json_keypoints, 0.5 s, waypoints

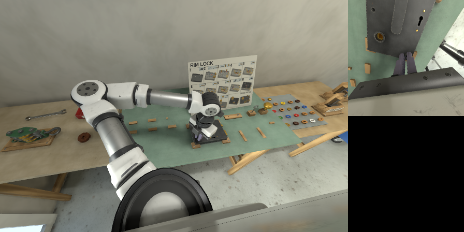R 507 -181 50, 0 0 -100, -86 -51 0, 8. Base. Head -10 50. Camera 246 -13 550, 63 -11 -77, -17 -99 0
{"arm": {"points": [507.0, -181.2, 169.9, 519.2, -174.1, 50.0, 495.5, -188.1, 49.9]}, "base": [0.0, 0.0, 0.000], "head": [-0.173, 0.871]}

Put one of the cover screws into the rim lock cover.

{"arm": {"points": [506.9, -180.9, 163.8, 516.7, -177.6, 43.8, 497.8, -184.3, 43.7]}, "head": [-0.174, 0.871]}
